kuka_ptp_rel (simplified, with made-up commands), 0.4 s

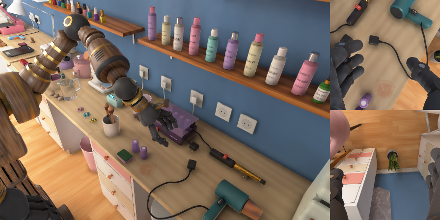R joints 111 -22 6 8 -115 -66, 666 29 319, 0 0 -100, 0 100 0, 126, tips 0 -75 145, 23 74 147, 0 74 147, -23 74 147. L joints -15 138 103 -86 43 -27, 608 532 239, 52 36 -77, 50 -86 -7, 66, tips 0 43 145, 23 -41 147, 0 -41 147, -23 -41 147. Torso joints 559. Camera 1001 78 798, -54 59 -60, 73 69 3

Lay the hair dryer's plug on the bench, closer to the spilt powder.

R: PTP_REL {A1 0.05, A2 -0.01, A3 -0.08, A4 0.01, A5 0.04, A6 0.00}
L: PTP_REL {A1 -12.29, A2 -1.27, A3 -7.04, A4 -1.64, A5 -4.10, A6 -5.04}
L: GRIP(66.3)
